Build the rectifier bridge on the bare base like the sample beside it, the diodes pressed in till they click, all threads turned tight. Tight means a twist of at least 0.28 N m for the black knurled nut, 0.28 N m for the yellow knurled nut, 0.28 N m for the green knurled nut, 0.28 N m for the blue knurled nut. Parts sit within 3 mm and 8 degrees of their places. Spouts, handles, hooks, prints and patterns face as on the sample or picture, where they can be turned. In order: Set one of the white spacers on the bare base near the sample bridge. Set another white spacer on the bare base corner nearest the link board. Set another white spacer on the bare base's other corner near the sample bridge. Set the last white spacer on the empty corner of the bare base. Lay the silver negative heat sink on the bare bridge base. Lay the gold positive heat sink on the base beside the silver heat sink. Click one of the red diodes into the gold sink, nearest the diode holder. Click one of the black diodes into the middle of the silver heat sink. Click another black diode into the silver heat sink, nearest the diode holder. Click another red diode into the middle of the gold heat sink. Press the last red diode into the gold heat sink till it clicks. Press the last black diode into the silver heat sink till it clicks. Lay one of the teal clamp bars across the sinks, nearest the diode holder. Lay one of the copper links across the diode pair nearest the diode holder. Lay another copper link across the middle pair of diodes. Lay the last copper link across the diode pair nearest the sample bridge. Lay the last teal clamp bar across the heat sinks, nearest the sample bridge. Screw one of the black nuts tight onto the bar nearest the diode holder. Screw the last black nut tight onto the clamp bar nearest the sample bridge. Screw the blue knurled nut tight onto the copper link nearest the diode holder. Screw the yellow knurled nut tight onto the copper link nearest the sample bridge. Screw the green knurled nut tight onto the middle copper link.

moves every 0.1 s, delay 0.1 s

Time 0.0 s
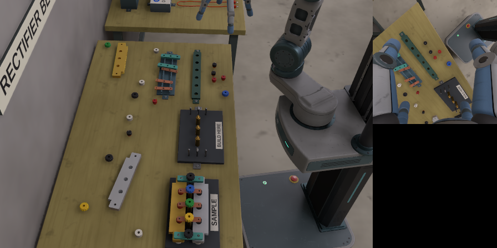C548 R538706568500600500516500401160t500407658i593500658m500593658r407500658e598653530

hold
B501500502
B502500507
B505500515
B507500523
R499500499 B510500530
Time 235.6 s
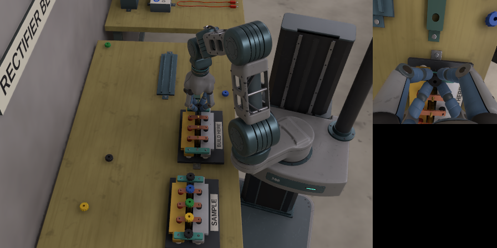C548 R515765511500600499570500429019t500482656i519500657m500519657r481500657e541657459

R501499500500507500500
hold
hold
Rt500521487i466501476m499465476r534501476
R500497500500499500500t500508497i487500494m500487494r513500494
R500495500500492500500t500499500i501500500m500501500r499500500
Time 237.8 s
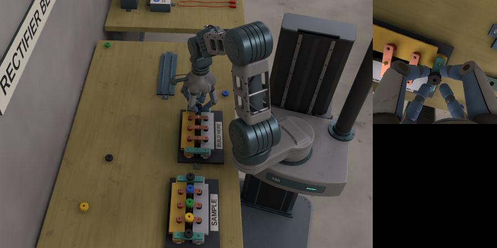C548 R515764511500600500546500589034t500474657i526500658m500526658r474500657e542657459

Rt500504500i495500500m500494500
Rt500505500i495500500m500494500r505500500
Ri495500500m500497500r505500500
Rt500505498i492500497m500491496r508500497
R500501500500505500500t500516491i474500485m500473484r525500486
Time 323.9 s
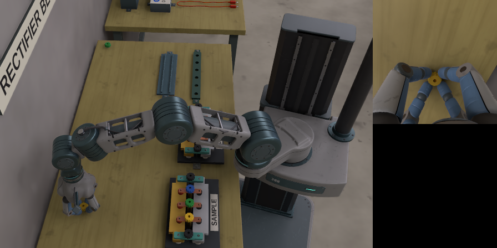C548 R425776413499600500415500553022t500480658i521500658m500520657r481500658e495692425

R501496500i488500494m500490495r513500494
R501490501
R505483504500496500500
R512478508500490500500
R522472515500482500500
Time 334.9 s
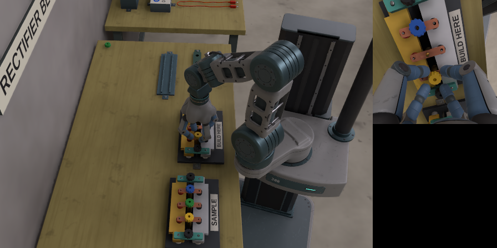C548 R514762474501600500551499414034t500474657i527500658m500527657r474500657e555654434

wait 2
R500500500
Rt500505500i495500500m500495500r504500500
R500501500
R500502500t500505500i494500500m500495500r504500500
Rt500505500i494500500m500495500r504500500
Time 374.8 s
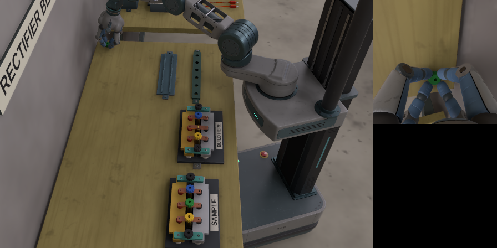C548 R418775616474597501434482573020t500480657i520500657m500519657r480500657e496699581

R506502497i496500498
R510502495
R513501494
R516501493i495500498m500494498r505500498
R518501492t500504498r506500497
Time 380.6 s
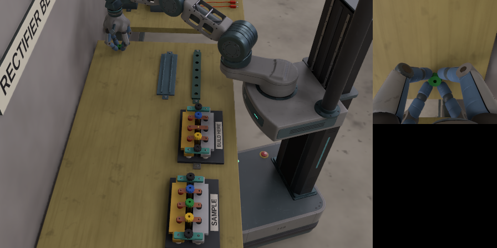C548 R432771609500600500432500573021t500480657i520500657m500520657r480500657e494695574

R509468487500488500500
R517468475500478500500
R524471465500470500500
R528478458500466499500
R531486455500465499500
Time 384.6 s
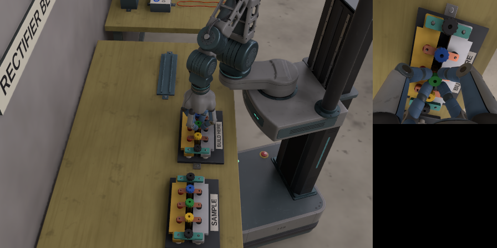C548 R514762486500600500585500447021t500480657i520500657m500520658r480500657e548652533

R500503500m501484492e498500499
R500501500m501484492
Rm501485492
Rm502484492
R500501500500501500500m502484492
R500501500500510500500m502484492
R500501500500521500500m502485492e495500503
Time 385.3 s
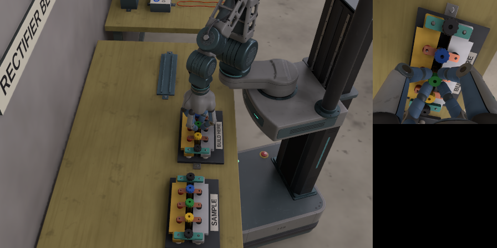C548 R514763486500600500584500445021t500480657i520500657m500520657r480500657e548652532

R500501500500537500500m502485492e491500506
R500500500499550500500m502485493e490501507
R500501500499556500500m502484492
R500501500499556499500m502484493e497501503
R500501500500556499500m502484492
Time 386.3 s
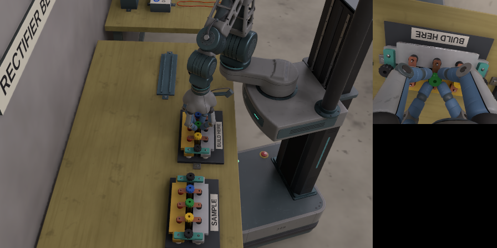C548 R514763487499600500423499436021t500480657i520500657m500520657r480500657e544653535

R500500499499557500500i484499492m502484492
R500500500499557500500m502484492r515499492e499500501
R500500499500557500500i484499492m502484492r515499492
R500500500499556500500i484499492m502484492r515499492
R500500499499556500500i484499492m502484493r515499493
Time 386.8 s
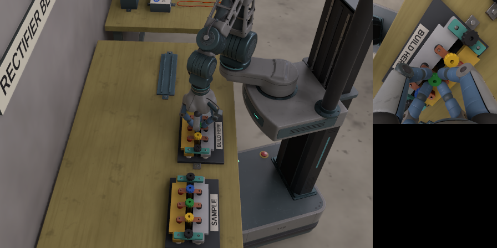C548 R514763487499600501407499536021t500480657i520500657m500520657r480500657e544653535

R500500499499555500500i484499492m502484493r515499493e498501501
R500500499500545500500i484499492m502484493r515499493
R500500500500533500500i484499492m502484492r515499492
R500500500500518500500i484499492m502484492r515499492
R500500500i484499492m502484492r515499492
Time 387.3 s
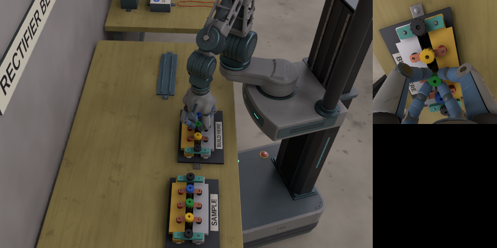C548 R514763487500600501462499592021t500480657i520500657m500520658r480500657e544653535

R500500500500501500500t500509497i484499492m502484492r515499493
Ri484499492m502484492r515499493
Ri484499492m502484492
Rt500507497i487499494m502487494r512499494
Rt500503499i495500498m501495498r505500498
R500499500500499500500t500499500i501500500m500501500r499500500
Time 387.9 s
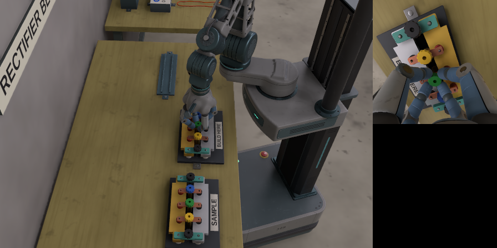C548 R514763487500600501464499593021t500480658i521500657m500520658r480500657e544653535

R500496500500493500500t500497500i503500500m500503500r497500500
R500493500500484500500t500495500i505500500m500505500r495500500
R500493500500469500500
R500495500500455500500i502500500
R500498500500447500500i501500500
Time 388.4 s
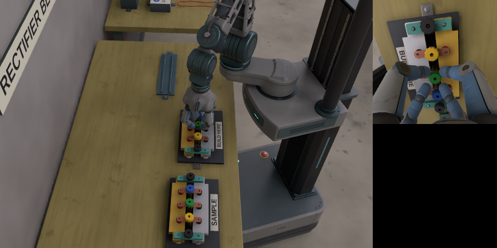C548 R514760486499600500427499569032t500475658i526500657m500526658r475500657e545653537

R500499500500443500500t500499500r499500500
R500500500500441500500
R500500500501441500500
R500500500501441500500
R500500500500441500500
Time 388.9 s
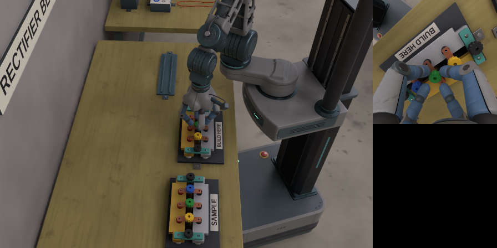C548 R514760487499600500405499467033t500474658i526500657m500526658r474500657e545653537

R500500500500440500500
R500500500500440500500
R500500500501441500500
R500500500501441500500
R500500500500441500500
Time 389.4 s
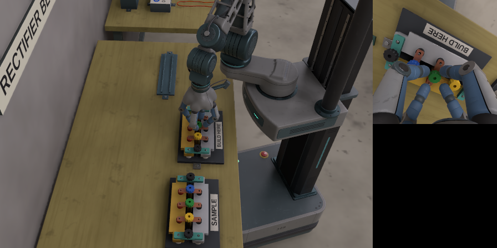C548 R514760487500600500487500401033t500474658i526500657m500526658r474500657e544653537

R500500500500441500500
R500500500500441500500
R500500500500441500500
R499500500500441501500
R500500500500441501500
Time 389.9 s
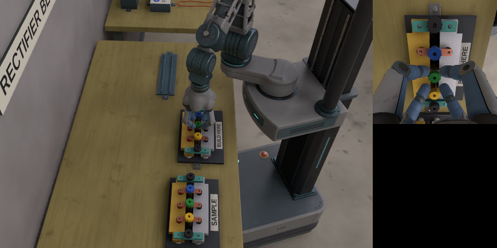C548 R514760487500600500583500444033t500474658i526500657m500526658r474500657e544653538

R500500500500441500500
R500500500501441500500
R500502500501443500500
R500503500500448500500
R500504500500460500500
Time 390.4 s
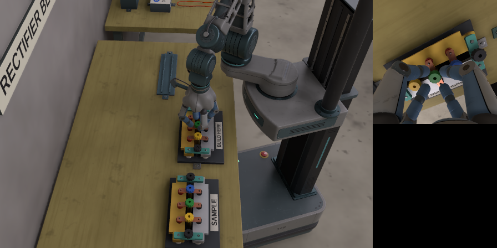C548 R514761486500600500589499545033t500474658i526500657m500526658r474500657e544653537

R500504500500474500500
R500502500500487500500
hold
hold
R500500500500500500500
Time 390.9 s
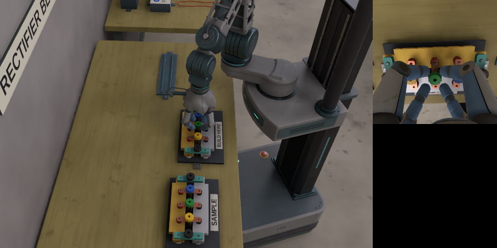C548 R514762486500600501575499566033t500474658i526500657m500526658r474500657e543653536

hold
Rt500506500i495500500m500494500r505500500
R500501500
R500503500t500506500i495500500m500494500r505500500
Rt500506500i495500500m500494500r505500500
Rt500501499i500500499m500499499r505500500
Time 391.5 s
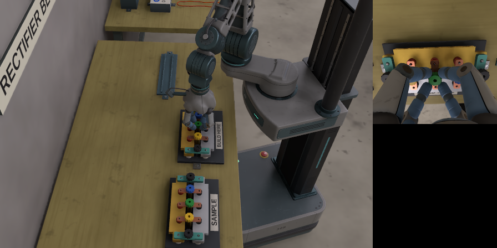C548 R514762486500600500575500566023t500480659i522500658m500521659r479500658e543653536

Rt500504498i495500498m500493497r505500498
R501502500500501500500t500508496i489500495m500487494r510500495
R501501500500510500500t500512494i483500492m500482491r515500491
R500501500500522500500r514500492
R500501500500537500500t500511495
R500501500500549500500t500509496i486500494m500485493r512500494
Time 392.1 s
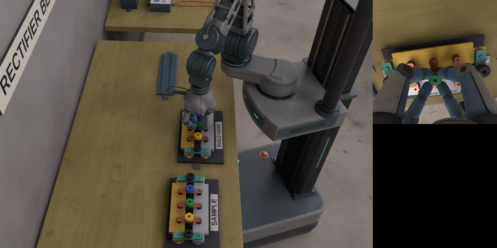C548 R514762486500600500588500547021t500480657i521500657m500520658r481500657e543653536

R501501500499555500500t500510496i485500493m500483492r513500494
R501501500499557500500e500502503
R501501500500557500500t500511495
R501501500500556500500m500484492
R500501500500556500500
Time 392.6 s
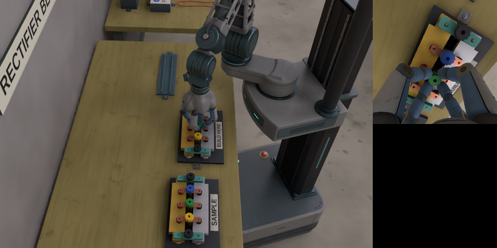C548 R514762486500600500586500449021t500480658i520500657m500520658r480500657e543654537

R501501500500557500500
R501501500499557500500
R501501500499557500500
R501501500500556499500
R501501500500556499500
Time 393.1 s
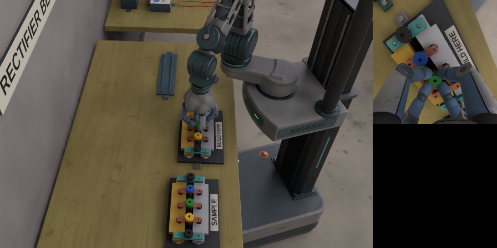C548 R514762487499600499497499400021t500480657i520500657m500520658r480500657e544653536

R501501500500557500500
R501501500499557500500
R501501499499556500500
R501501499500556500500
R501501499500557499500r514500493
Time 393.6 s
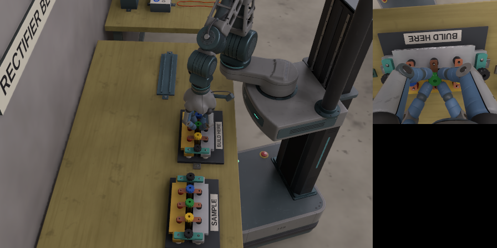C548 R514762487499600500411499453021t500480657i520500657m500520658r480500657e544653536

R500501499499557499500e498501501
R500501500499556500500
R500501500500556500500
R500501499500557500500
R500501499500556500500
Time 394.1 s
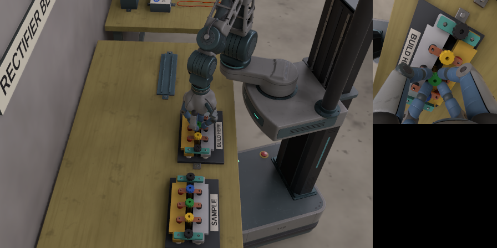C548 R514762487499600501416499554021t500480657i520500657m500520658r480500657e544653535

R500501500499545500500
R500501500500532500500
R500501500500518500500
hold
hold
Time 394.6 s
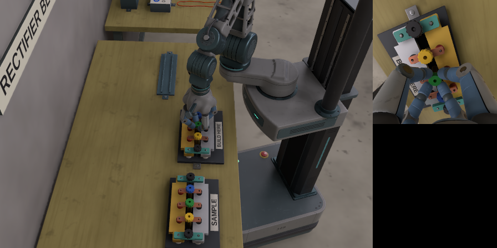C548 R514762487499600501464499593021t500480657i520500657m500520658r480500657e544653535

R500500500t500508496i488500494m501486493r511500494
R500499500500498500500t500503499i495500498m500495498r504500498
R500496500500492500500t500499500i501500500m500501500r499500500
R500493500500482500500t500497500i503500500m500503500r497500500
R500493500500467500500t500496500i504500500m500505500r495500500
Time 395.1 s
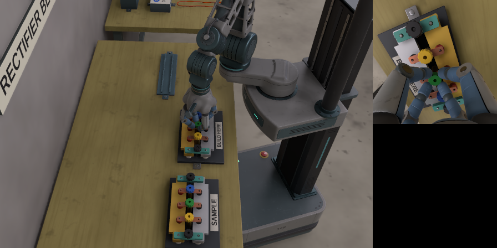C548 R514762487499600501456499590024t500479658i522500658m500522658r479500657e545653536

R500495500500454500500t500495500i504500500m500505499r495500500
R500499499500446500500
R500500499500443500500
R500500500501441500500
R500500501501441500500
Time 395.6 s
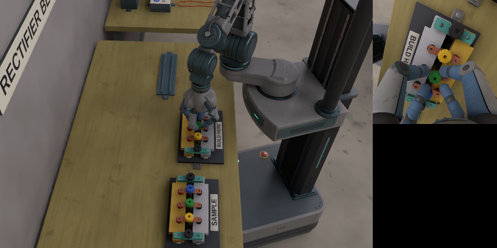C548 R514760486499600500402499520034t500474658i526500658m500527657r474500657e545653537

R500500500500441500500
R500500500500441500500
R500500500500441500500
R500500500501441500500
R500500500501440500500
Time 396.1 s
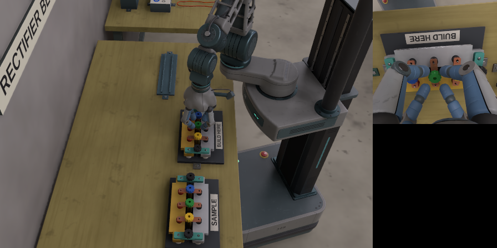C548 R514760486499600499438499421034t500473658i526500658m500527657r474500657e545653537

R500500500500440500500
R500500500500441500500
R500500500500441500500
R500500500501441500500
R500500500500441501500
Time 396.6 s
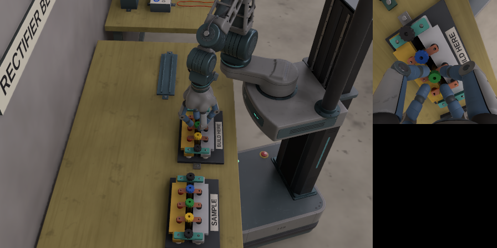C548 R514760486500600500543499410034t500473658i526500658m500527657r474500657e544653537

R500500500500441500500
R500500500500441500500
R500500500500441500500
R500500500500441501500
R500501500500444501500
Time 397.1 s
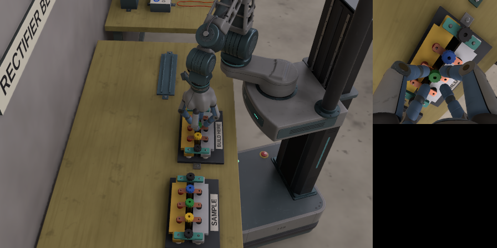C548 R514760486500600500600500498034t500473658i526500658m500527657r474500657e544653538

R500503500501449500500
R500505500501461500500
R500505500500475500500
R500503500499488500500
R500501501500496500500
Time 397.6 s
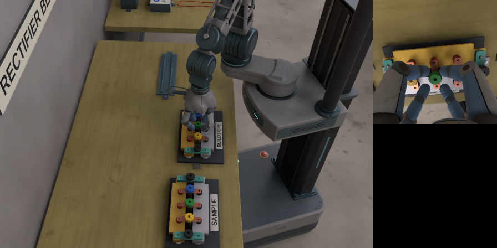C548 R514762486500600500576500565034t500473658i526500658m500527657r474500657e543654536

hold
hold
R500501500t500505500i495500500m500495500r504500500
hold
R500501499t500506500i495500500r505500500
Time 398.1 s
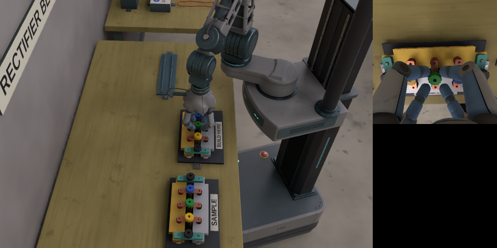C548 R514762487500600501575500566028t500477658i523500658m500524657r476500657e543654536

Rt500506500i495500500m500495500r505500500
Rt500501500i499500500m500495500r505500500
R501500500500502500500m500501500r502500500
R501500500500511500500t500506497i492500496m500495497r505500497
R500501500500523500500t500510496i486500494m500490495r510500495
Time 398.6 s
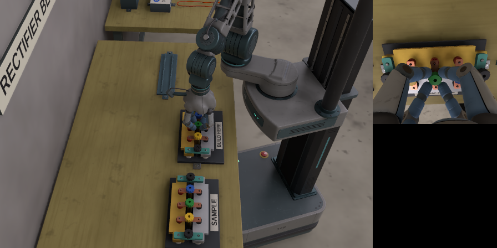C548 R514762486500600501580500561024t500479658i522500658m500522657r480500658e543654536

R500501500499538500500m500489495
R501500500499550500500t500510496i486500494m500489495r511500495
R501500500500556500500t500510495i485500493m500487494r512500494
R501500500500557500500t500512494i484500492m500486493r514500493e500501502
R501500500500556500500
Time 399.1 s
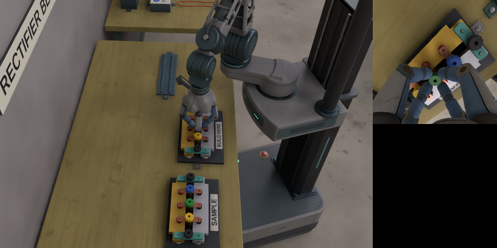C548 R514763486499600500597501476021t500480658i521500658m500520657r481500657e543654536

R501500500499556499500t500511495
R501500500500557499500
R501500500500557500500
R501500500500557500500
R501500499499556500500
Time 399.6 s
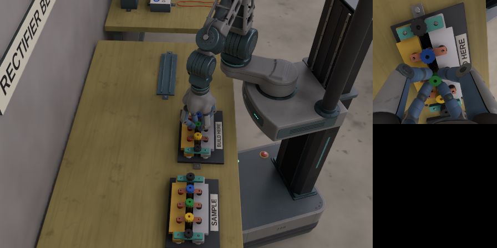C548 R514763487499600500526500403021t500480657i520500657m500520657r481500657e543653536

R501500499499556500500
R501500499499557500500
R501500499500557499500
R501500499500556499500
R501500499499556500500
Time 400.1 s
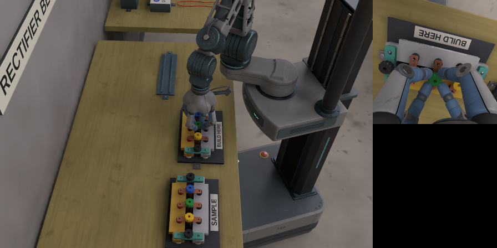C548 R514763487500600500429500430021t500480657i520500657m500520657r481500657e544653535

R501500499499557501500e499501502
R501500499500557500500
R501500499499556500500
R500500499499556500500
R500500499499557500500
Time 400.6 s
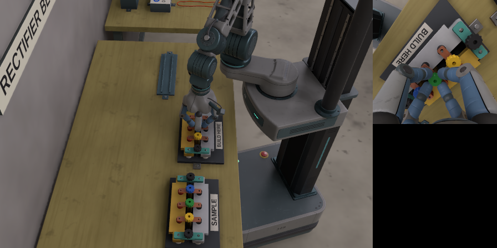C548 R514763487499600500404499527021t500481657i520500657m500520657r481500657e544653536

R500500499500557500500
R500500499500555500500
R500500499499544500500
R500500500499531500500
R500500500500517500500
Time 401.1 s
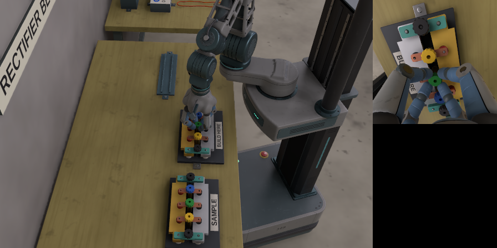C548 R514763486500600500459500591021t500481657i520500657m500520657r481500657e544653535

hold
Rt500508497i489499495m501491496r509499496
Ri489499495m501491496r509499496
Rt500506498i492499497m501493497r507499497
R500499500t500502499i497500499m500497499r502500499
R500498500500498500500t500499500i501500500m500501500r499500500
R500496500500492500500t500497500i503500500m500503500r497500500
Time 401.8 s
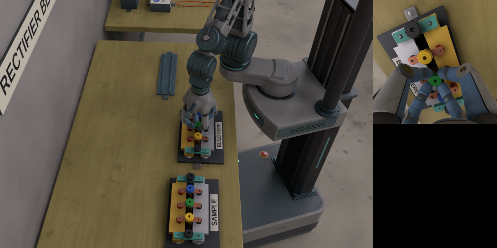C548 R514762486500600501464499593023t500480658i522500658m500521657r480500657e544653535

R500493499500483500500t500495499i504500499m500505499r495500499
R500493500500468500500t500495499i504500499m500505500r495500500
R500496500500454500500m500502500
R500498500500446500500i501500500
R500500500500443500500
